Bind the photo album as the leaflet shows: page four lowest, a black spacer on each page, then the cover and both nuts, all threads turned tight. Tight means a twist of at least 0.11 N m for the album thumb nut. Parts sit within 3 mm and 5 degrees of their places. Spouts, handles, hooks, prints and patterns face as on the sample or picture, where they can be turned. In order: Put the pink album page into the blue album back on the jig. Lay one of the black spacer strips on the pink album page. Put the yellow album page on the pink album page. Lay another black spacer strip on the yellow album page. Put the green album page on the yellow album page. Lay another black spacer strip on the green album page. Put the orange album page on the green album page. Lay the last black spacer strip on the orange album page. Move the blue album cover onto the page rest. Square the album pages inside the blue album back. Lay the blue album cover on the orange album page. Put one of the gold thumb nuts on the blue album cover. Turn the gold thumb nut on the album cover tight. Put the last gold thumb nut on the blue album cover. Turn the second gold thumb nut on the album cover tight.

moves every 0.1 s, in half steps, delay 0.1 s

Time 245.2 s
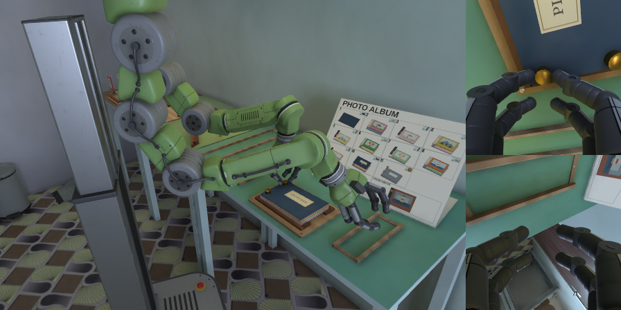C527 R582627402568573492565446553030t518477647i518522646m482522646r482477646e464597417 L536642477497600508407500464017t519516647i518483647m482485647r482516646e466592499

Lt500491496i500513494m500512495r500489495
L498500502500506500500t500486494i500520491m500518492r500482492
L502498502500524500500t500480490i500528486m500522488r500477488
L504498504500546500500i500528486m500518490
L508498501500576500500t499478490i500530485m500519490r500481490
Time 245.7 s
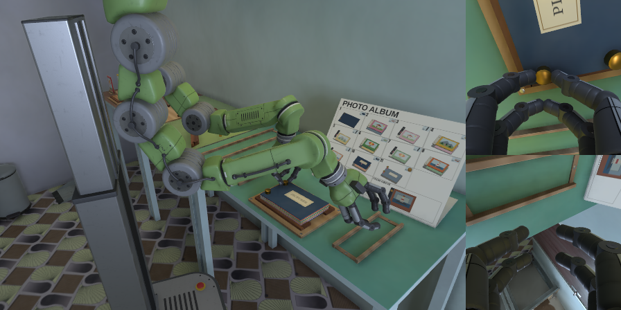C527 R582627402568573492565446553030t518477647i518522646m482522646r482477646e464597417 L536642477497600508405500469014t519515646i518485646m482495642r482506642e466591499

L512498501500598500500m500519490
L514498499500610500500
L514498497500612498500
L511498493500612498500
L509498491500612500500
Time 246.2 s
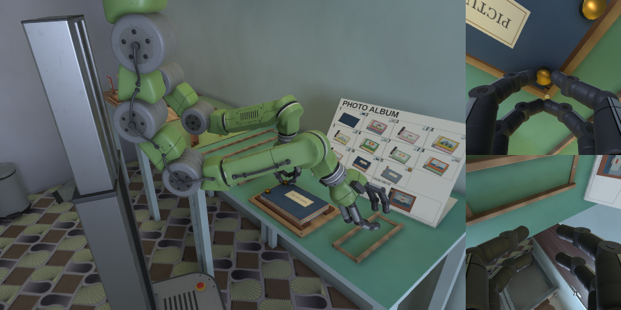C527 R582627402568573492565446553030t518477647i518522646m482522646r482477646e464597417 L540642477504600508414500550013t518514646i518485646m482495643r482506642e466591499

L507498487500612500500
L505498487500612500500
L501498486500612500500t501480490i500528486m500518490r500482491
L497498486500612500500
L495498486498612500500
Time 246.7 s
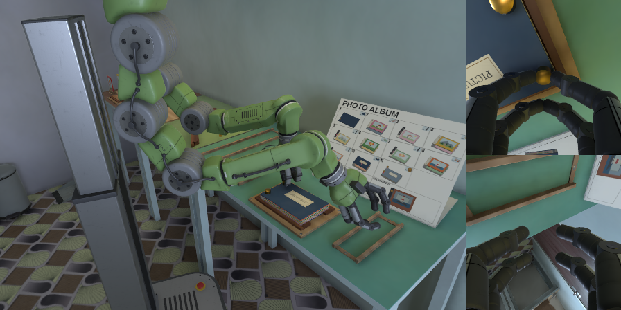C527 R582627402568573492565446553030t518477647i518522646m482522646r482477646e464597417 L542642474508600501496499600013t518514646i518485646m482495643r482506643e465591499

L491498487498614500500i499528486m500517491r500483491
L487498489500614500500
L485498492500612498500t499481491i499527487m500516491
L485498493500612500500
L483498496500612500500
